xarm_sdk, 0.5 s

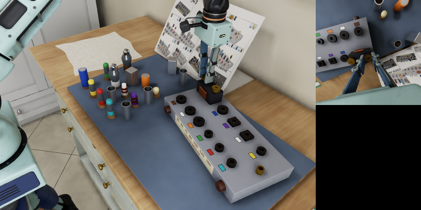R 641 -57 134, 0 0 -100, 18 98 0, 24. Base. Camera 117 -523 600, 44 61 -66, 81 -59 0
arm.set_servo_cartesian([641.4, -57.2, 134.2, -179.9, 0.1, 169.5])
arm.set_gripper_position(147)
base.move(0.0, 0.0, 0.0)

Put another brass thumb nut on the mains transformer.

arm.set_servo_cartesian([641.5, -57.3, 134.2, -179.9, 0.1, 170.5])
arm.set_gripper_position(248)
